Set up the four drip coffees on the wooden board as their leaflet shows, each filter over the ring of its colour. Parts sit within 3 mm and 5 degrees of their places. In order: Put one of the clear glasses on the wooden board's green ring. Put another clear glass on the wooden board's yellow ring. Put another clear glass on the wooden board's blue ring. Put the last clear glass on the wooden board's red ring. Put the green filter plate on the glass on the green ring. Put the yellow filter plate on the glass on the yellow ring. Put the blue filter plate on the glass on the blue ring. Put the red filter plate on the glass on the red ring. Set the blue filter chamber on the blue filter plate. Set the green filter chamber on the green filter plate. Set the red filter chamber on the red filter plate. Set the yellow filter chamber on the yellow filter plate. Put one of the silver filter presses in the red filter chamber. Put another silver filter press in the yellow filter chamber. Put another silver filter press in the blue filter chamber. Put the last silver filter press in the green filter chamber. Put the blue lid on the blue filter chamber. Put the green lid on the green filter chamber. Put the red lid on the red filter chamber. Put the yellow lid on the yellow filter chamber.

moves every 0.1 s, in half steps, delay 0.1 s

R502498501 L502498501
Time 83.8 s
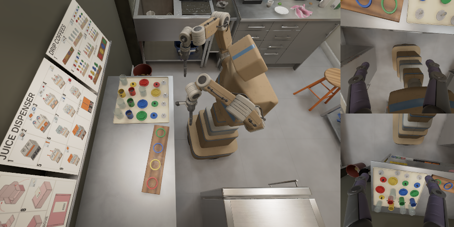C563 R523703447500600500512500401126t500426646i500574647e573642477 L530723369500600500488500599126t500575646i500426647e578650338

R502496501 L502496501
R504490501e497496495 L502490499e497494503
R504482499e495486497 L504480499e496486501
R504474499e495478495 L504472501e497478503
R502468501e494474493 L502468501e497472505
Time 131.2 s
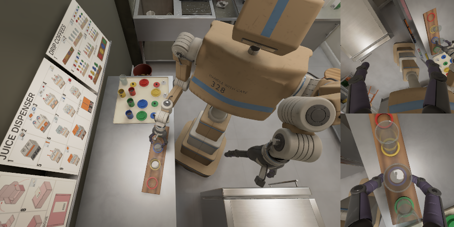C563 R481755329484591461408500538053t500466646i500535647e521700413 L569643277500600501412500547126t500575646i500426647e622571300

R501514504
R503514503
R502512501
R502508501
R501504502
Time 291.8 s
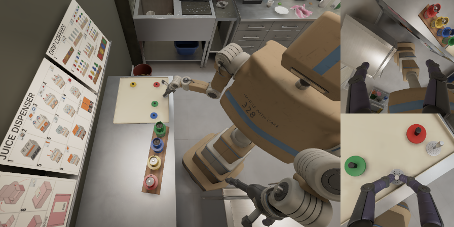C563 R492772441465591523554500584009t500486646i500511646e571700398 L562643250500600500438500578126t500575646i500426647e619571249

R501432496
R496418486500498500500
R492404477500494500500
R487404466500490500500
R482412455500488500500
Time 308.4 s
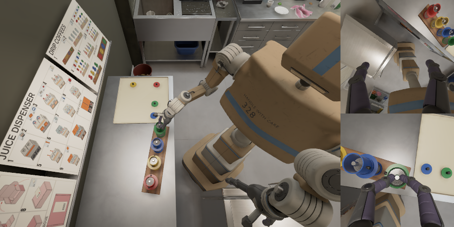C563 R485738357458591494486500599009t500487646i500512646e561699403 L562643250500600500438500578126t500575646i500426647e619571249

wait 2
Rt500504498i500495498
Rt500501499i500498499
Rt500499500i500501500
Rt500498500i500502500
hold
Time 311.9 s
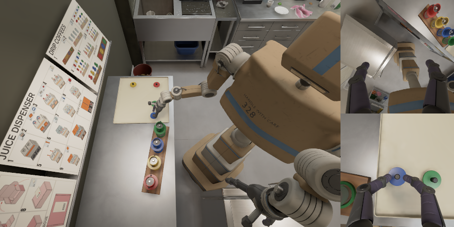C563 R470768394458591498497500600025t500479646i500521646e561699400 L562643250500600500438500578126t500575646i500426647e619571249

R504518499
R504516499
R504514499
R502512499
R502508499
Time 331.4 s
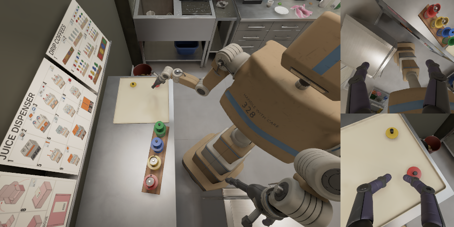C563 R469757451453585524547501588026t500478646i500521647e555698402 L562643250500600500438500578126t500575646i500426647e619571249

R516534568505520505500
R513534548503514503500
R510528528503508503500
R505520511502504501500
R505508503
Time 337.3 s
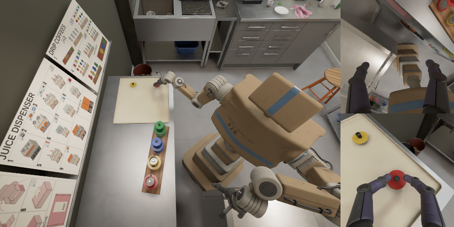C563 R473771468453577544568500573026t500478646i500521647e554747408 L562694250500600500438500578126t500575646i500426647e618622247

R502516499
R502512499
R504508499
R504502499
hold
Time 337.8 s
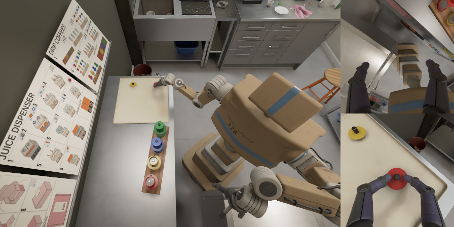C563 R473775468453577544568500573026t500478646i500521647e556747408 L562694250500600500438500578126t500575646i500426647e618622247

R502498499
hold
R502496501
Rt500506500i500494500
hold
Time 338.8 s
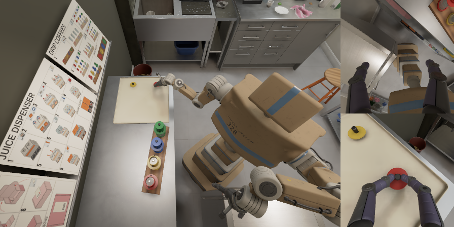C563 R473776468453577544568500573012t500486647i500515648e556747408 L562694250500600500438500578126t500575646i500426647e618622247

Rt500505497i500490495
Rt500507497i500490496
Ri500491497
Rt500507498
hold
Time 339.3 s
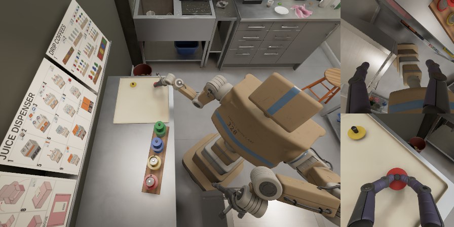C563 R473776469453577544568500573011t500486646i500513647e556747408 L562694250500600500438500578126t500575646i500426647e618622247

hold
R502484499
R501468496
R493458483502496499500
R484456465500488500500
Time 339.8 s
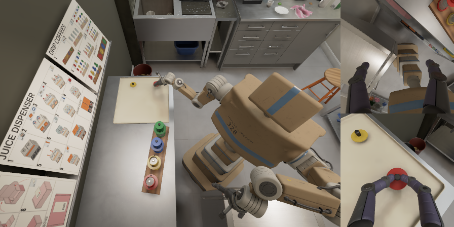C563 R472772468453577544568500573011t500486646i500514647e555747408 L562694250500600500438500578126t500575646i500426647e618622247

R473462439500480500500
R466470418500476500500
R463474407500474500500
R465476408500474500500
R466476405498474499500
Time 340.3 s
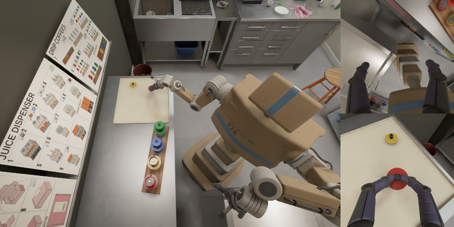C563 R463763447445576534552499586011t500486646i500514647e551748402 L562694249500600500438500578126t500575646i500426647e618622247

R468476403498474499500
R470476403498474501500
R473478406500476500500
R472476402500476500500e477496477
R476478403498476501500e474496472
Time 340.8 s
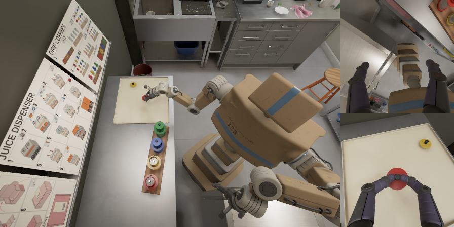C563 R454758420440577520530499595011t500486646i500514647e546747396 L562694250500600500438500578126t500575646i500426647e618622247

R478478402498478501500e478496473
R482478401498478501500
R484478401498478501500
R486480400498480501500
R488478402498480501500
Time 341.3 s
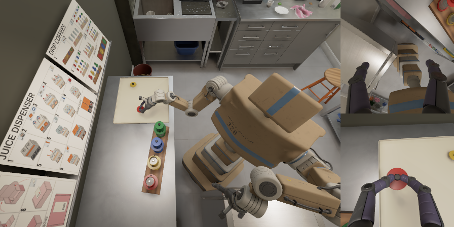C563 R448753393437577507510500600011t500486646i500514647e540746390 L562694250500600500438500578126t500575646i500426647e618622247

R491478397500480500500
R495478398500480500500
R498480401498480501500
R503480396498480501500
R506478397498482501500
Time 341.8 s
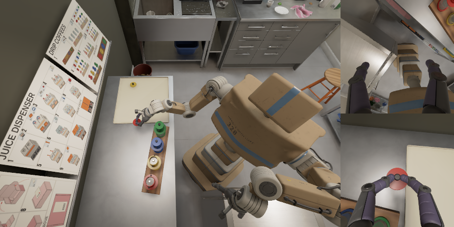C563 R445748364437577495492499600011t500486646i500514647e534743386 L562694250500600500438500578126t500575646i500426647e618622247

R508478398498482501500
R512478399498482501500
R516478398498480501500
R519478402498482501500
R523478401498482501500
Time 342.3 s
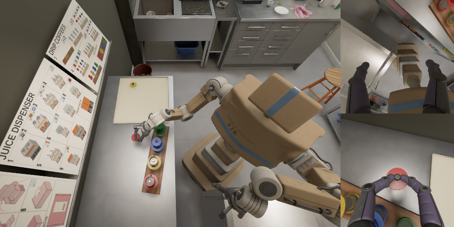C563 R448743335438577484475500597011t500486646i500514647e527739378 L562694250500600500438500578126t500575646i500426647e618622247

R527478402498482501500
R530476403498482501500
R533476406500482500500
R537478407500482500500 L504498501
R543476406498482501500
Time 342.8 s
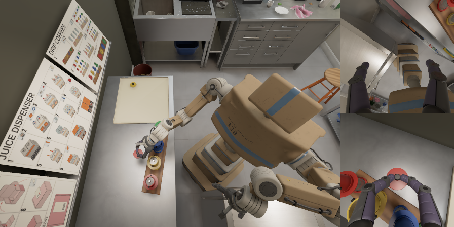C563 R455737308442577475459499591011t500486646i500514647e524733367 L562694249500600500438500578126t500575646i500426647e618622247

R546476409498482501500
R547476413498482501500
R548478417498484501500
R548480425498484501500
R542486439498486501500
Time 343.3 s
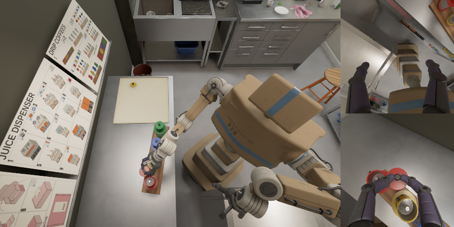C563 R468732283446577465446499584011t500486646i500514647e524726354 L562694249500600500438500578126t500575646i500426647e619622247

R533492452498488501500
R524498467500492500500
R516504483500496500500
R509502494
R502498499498498499500
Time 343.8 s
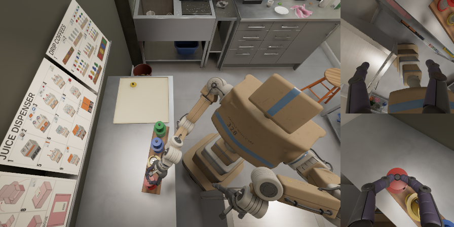C563 R474732273448576461439499579011t500486646i500514647e525723348 L562694249500600501438500578126t500575646i500426647e619622247

hold
R503498503500500500500
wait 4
R501496502
hold
R501498504
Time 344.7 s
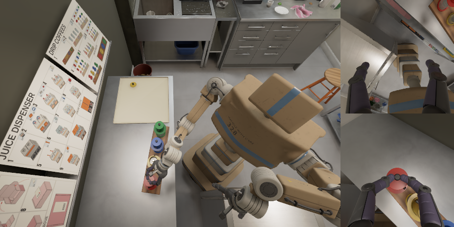C563 R474732273449577461439500579011t500486646i500514647e526724348 L562694249500600501438500578126t500575646i500426647e619622247

hold
hold
hold
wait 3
R502504501
R502512501
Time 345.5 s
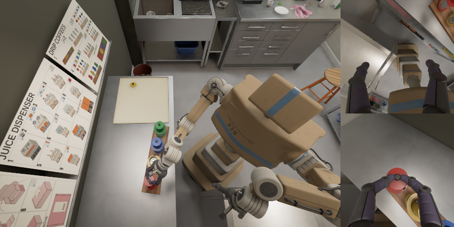C563 R474732273449576461439500579011t500486646i500514647e526724349 L562694249500600501438500578126t500575646i500426647e619622247

R503516503
R503512503
R502508501
R502504501
R501500502
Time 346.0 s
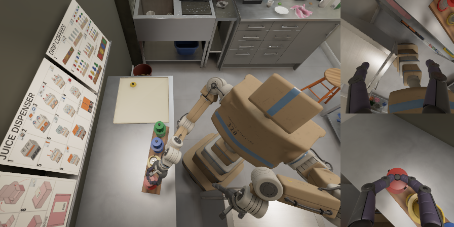C563 R475736273449577461439500579011t500486646i500514647e526725350 L562694249500600501438500578126t500575646i500426647e619622247

hold
hold
hold
R502496501t500503499i500495499
R502494501t500501500i500499500
Rt500498500i500502500
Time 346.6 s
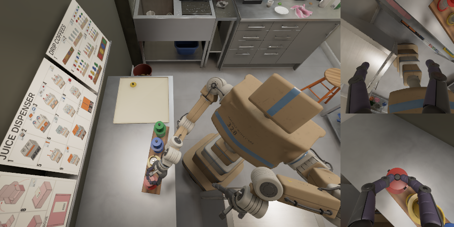C563 R474736273449577461439500579012t500486646i500514647e526725350 L562694249500600501438500578126t500575646i500426647e619622247

Rt500496500i500504500
Rt500494499i500505499
hold
Rt500498500
Ri500501500
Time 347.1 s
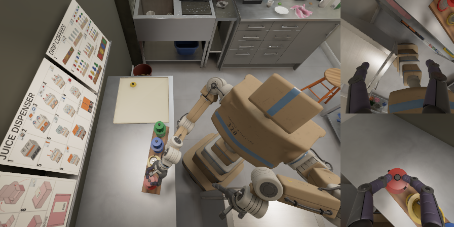C563 R474736273449576461439500579023t500480646i500520647e526725350 L562694249500600501438500578126t500575646i500426647e619622247

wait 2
R502482501t500499500i500501500
R501466504
R492460523500504500500
R481462544499508502500t500499500
R469482568499510502500
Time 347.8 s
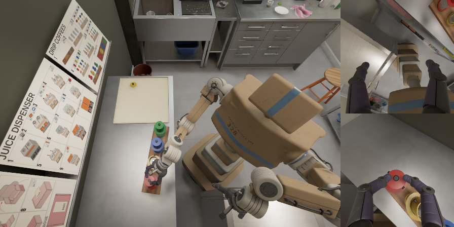C563 R474732274449577461439500579025t500479646i500520647e526724349 L562694249500600501438500578126t500575646i500426647e619622247

R461502585499512502500
R459514594499514504500
R463518595499516504500
R465518594499516504500
R465518594499514502500
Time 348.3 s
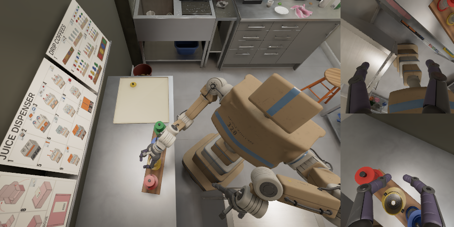C563 R463731297442574466449500586026t500478646i500521647e525731361 L562694249500600501438500578126t500575646i500426647e619622247

R465518594499514502500
R469518593499516504500
R470518595501516504500e511520543
R470518595501516502500
R471516593499516502500
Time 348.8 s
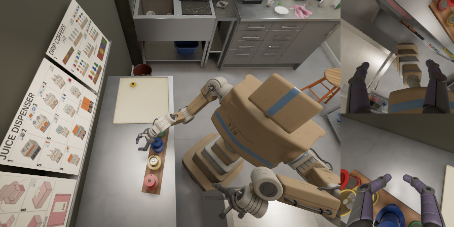C563 R454737321436572472461500592026t500478646i500521647e529739374 L562694249500600501438500578126t500575646i500426647e619622247

R471516595501516504500
R472516597501518504500
R474516596501518504500
R473518594501516502500
R474518596499518502500
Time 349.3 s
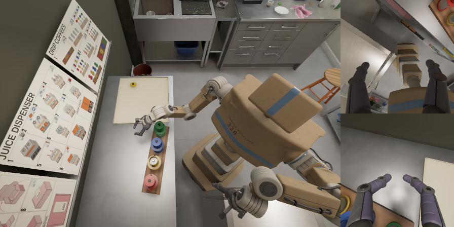C563 R445743351431570483476500597026t500478646i500521647e534743382 L562693250500600501438500578126t500575646i500426647e618622247

R476516595499518504500
R476516597501518504500
R476516595501518504500
R476514597501518504500
R477516599501518504500e493496537
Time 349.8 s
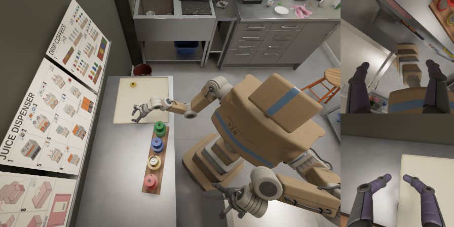C563 R437749377427568494492501600026t500478646i500521647e537745386 L562694250500600500438500578126t500575646i500426647e618622247

R478516595501518504500e492494541
R480516596501518502500e492494539
R483514598501518502500e489494538
R481514598501520504500e490492540
R481516600501520504500e490488540
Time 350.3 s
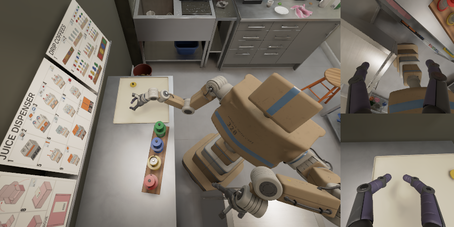C563 R430754405426567506509501600026t500478646i500521647e534743394 L562694250500600501438500578126t500575646i500426647e618622247

R485516599502518501500
R487516597502518501500
R487514599501518504500
R489514598501518504500
R490514596501518502500
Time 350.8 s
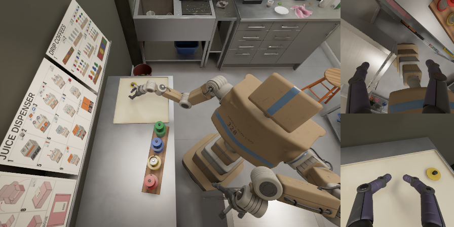C563 R425760433427565520526500597026t500478646i500521647e531740404 L562694250500600500438500578126t500575646i500426647e618622247

R493514597502520501500e480474543
R494514593502518501500e480472543
R496514586501516502500
R500514570500514500500
R502514553502510499500
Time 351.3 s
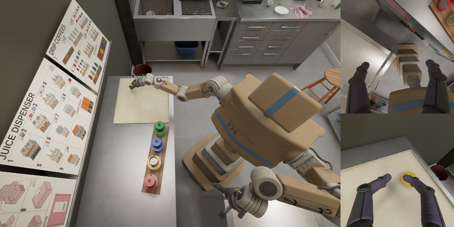C563 R422765460430564532542501591026t500478646i500521647e525733414 L562694250500600500438500578126t500575646i500426647e619622247

R502512537502508499500
R503510520
R504504507
hold
hold
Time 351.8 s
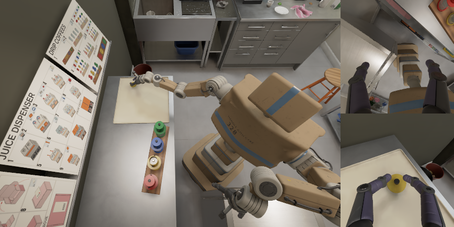C563 R422769469432564536547500588026t500478646i500521647e523729417 L562694250500600500438500578126t500575646i500426647e619622247

hold
hold
hold
R505496497
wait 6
R504504499
